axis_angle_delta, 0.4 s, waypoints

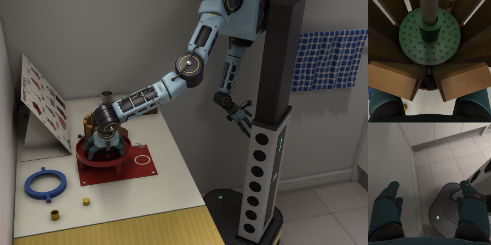R 45 -189 699, -52 -47 -72, -56 82 -13, 112, tips 19 -66 131, 19 66 131, -19 66 131, -19 -66 131. L 299 606 934, 34 -34 -87, -71 -70 0, 112, tips 18 67 131, 19 -66 131, -19 -57 133, -19 55 134. Base. Camera -549 1636 1857, 40 -76 -52, -88 -48 3

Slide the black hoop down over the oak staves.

right position: 0.0 0.1 0.0; rotation: -0.90 -0.44 0.04 0.1; ring: 0.0 0.0 0.0
left position: -1.3 1.0 0.7; rotation: 0.00 0.99 -0.16 0.2; thumb: 0.0 0.0 0.0; index: 0.0 0.0 0.0; middle: 0.0 -1.8 -0.6; ring: 0.0 2.4 -0.9
base: 0.0 0.0 0.0
